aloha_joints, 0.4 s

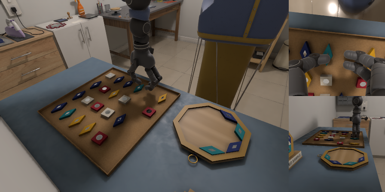R joints 112 53 -127 126 -67 0 77, 593 -315 34, 0 0 -100, 14 99 0, 32, tips 0 -28 159, 15 26 160, -15 27 161. Torso joints 638. Camera 1103 -27 461, -67 -38 -64, -46 89 -5
[1.960, 0.920, -2.215, 2.204, -1.173, -0.006, 1.350, 0.21, 0.000, -0.028, 0.159, 0.015, 0.026, 0.160, -0.015, 0.027, 0.161, 0.638]

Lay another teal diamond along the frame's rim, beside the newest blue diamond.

[1.944, 0.967, -2.232, 2.191, -1.173, -0.037, 1.372, 0.21, 0.000, -0.028, 0.159, 0.015, 0.026, 0.160, -0.015, 0.027, 0.161, 0.639]
